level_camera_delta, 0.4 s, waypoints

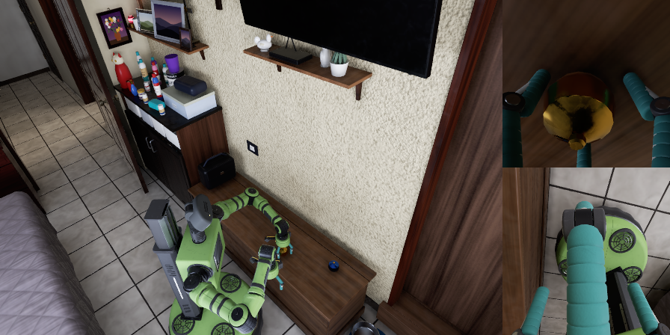R -49 1413 895, 0 100 0, -9 0 -100, 102. L 28 1673 1264, 0 100 0, -32 0 95, 79. Camera 1688, -6 62 78, 100 10 0

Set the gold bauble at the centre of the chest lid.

R500500500500500500501 L495500495501500499479
